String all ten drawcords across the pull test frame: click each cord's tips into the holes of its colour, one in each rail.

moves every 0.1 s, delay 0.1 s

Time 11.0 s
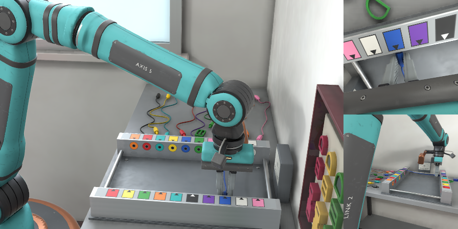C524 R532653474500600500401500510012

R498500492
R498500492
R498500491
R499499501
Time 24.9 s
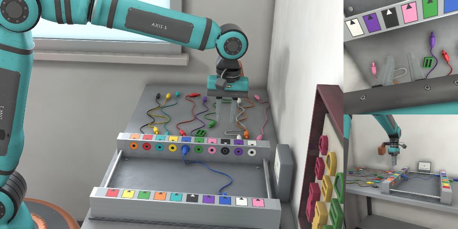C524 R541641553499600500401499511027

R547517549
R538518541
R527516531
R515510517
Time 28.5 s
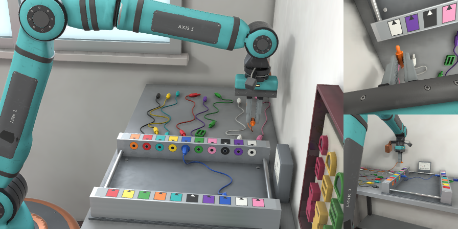C524 R556637541500600501401500511012

R452501442
R445502448
R439503455
R436503460
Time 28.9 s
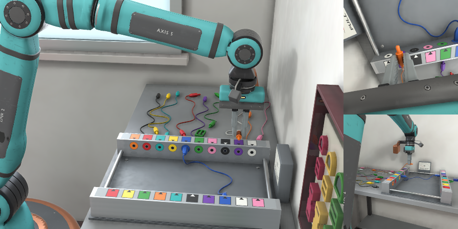C524 R543638521500600501401500511012

R434504464
R432504465
R432505466500499500500
R433506465
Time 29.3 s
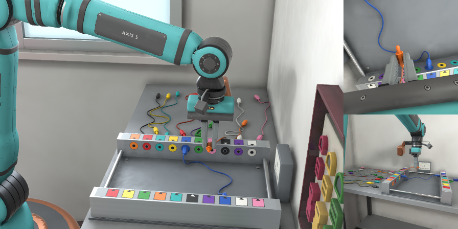C524 R522639508500600500401500511012

R440514461
R448522457
R464529454499500501500
R478531455
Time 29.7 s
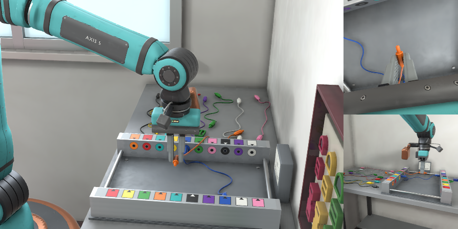C524 R502643496501600501401501510012

R489524463
R495515473
R497506485
hold
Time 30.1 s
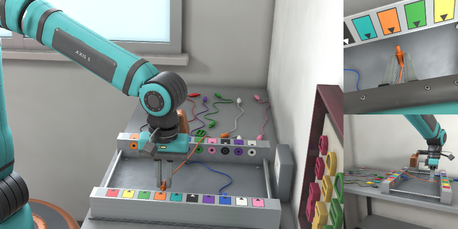C524 R496652483500600501401500510012

hold
hold
hold
hold
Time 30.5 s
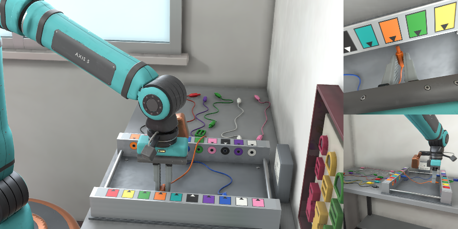C524 R496653481500600500401500510012

hold
R500498502
hold
hold
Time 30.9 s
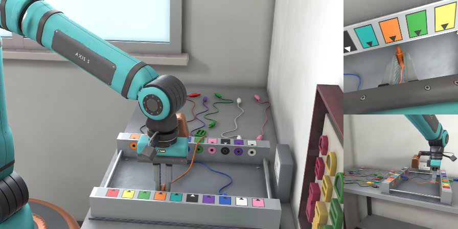C524 R496653481500600500401500510012

hold
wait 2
R499498498
R499498496
R498498494
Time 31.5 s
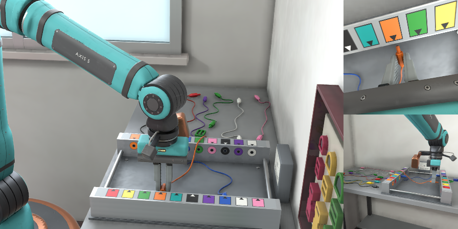C524 R496652481500600500401500510012

R498499493
R498499493
R499499493
R499499493
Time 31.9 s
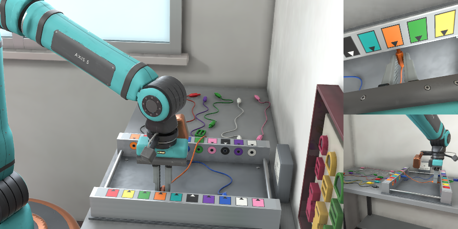C524 R496652479500600500401500510012

R499499493
R498499492
R498499492
R498499492
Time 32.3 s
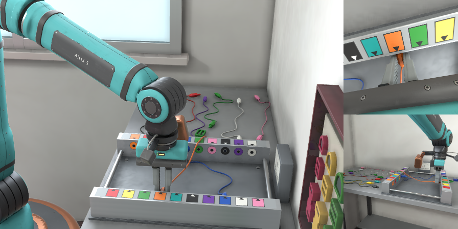C524 R496652477500600501401500510012

R498499491
R498499490
R498499490
R499499500499500500500
